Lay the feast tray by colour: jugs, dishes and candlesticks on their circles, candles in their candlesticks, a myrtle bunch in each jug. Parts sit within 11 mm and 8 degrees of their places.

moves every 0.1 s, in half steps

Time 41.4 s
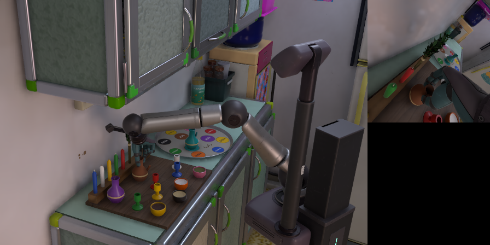C524 R461724646500600500523500597020t515525625i524561626m506560626r490540566l478539560e545659618

Rt501514497i499493498m500496497r500500497l501500497
Rt501515496i499492497
Ri499492498m500495498r500500497
Rt501514496r500500497l501501497
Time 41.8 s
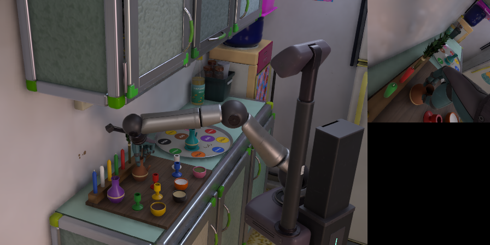C524 R461724646500600500523500597017t515528624i525560626m507560625r490540563l479539557e545659618

Ri498492498
Rt501514496r500500497
Rm499494498r500500497l500500498
Rt501515496l500500498
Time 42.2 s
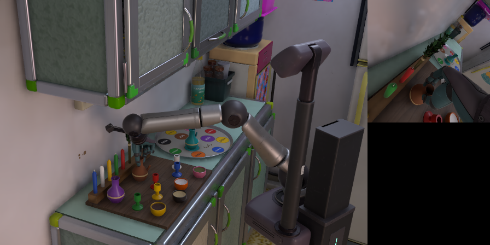C524 R461724646500600500523500597017t515528624i524560626m506560625r490540560l479540554e545659618

Ri498491497r500501497l500500498
R503492500
R504482501t502515496l500501499
R508466509
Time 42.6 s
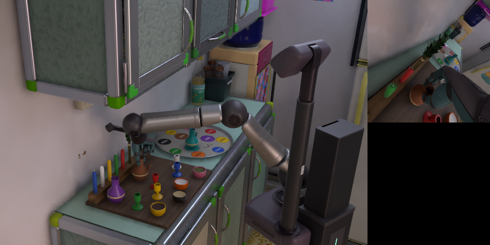C524 R461723646500600500523500597017t515528624i524560626m506560625r490541557l479540552e545659618

R516452525500498500500m500494497r500501499l500501499
R527448551500492500500
R539456580500486500500
R549470603500478500500t501515496r499501499l500501499
